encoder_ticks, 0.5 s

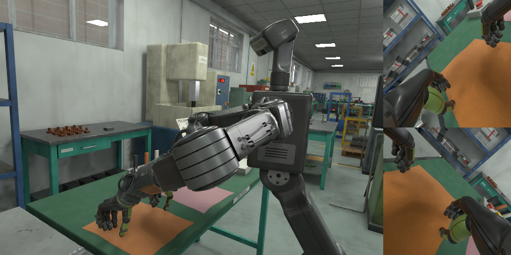R joints 76 -7 -110 94 -144 91 -64, 402 116 35, 7 -2 -100, 99 -8 7, 32, tips 15 24 124, 21 70 125, 4 71 125, -13 71 122, -27 73 109. L joints 73 75 -104 111 45 -26 38, 454 307 39, 9 -2 -100, -91 41 -9, 31, tips 15 -24 125, 21 -70 126, 4 -70 125, -12 -70 122, -27 -73 109. Torso joints 458. Base. Camera 46 900 472, 30 -94 -16, -95 -31 5
2909,1969,796,3122,412,3084,1323,32,15,24,124,21,70,125,4,71,125,-13,71,122,-27,73,109,2877,2896,865,3310,2558,1755,2478,31,15,-24,125,21,-70,126,4,-70,125,-12,-70,122,-27,-73,109,458,0,0,2048

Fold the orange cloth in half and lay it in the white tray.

2842,1978,815,3095,347,3086,1285,32,15,24,124,21,70,125,4,71,125,-13,71,122,-27,73,109,2819,2880,879,3295,2468,1772,2554,31,15,-24,124,21,-69,125,4,-70,125,-12,-70,122,-27,-73,109,458,0,0,2048
